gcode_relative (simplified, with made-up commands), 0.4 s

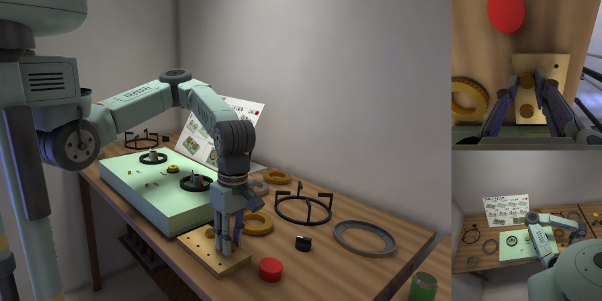R 423 -302 38, 0 0 -100, -98 21 0, 28. Base. Camera -51 -640 445, 76 57 -31, 61 -79 3

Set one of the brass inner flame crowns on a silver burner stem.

G91 G1 X0.5 Y0.9 Z17.6 A0.0 B0.0 C0.0 S0.0
